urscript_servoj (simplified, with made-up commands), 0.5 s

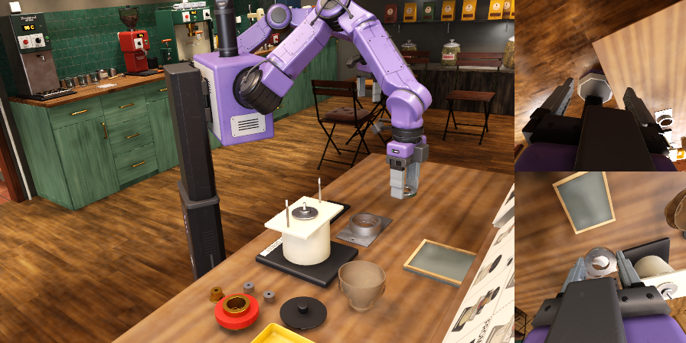R joints 137 8 -62 111 62 -59 -8, 298 -585 185, 1 -1 -100, -91 -42 0, 57. L joints 130 -7 29 64 5 -82 55, 586 35 254, 0 0 -100, 0 -100 0, 94. Torso joints 774. Base. Camera -294 -1361 633, 26 89 -38, 95 -32 -8
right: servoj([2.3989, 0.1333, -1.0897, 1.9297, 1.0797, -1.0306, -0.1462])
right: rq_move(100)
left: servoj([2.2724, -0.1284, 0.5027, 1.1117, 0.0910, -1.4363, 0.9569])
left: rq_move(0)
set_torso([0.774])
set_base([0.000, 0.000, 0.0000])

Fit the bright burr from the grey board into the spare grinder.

right: servoj([2.5441, -0.0951, -1.2097, 2.1041, 1.0377, -1.1971, -0.0057])
right: rq_move(127)
left: servoj([2.2714, -0.1294, 0.5026, 1.1100, 0.0906, -1.4355, 0.9569])
set_base([0.000, 0.000, -0.0001])
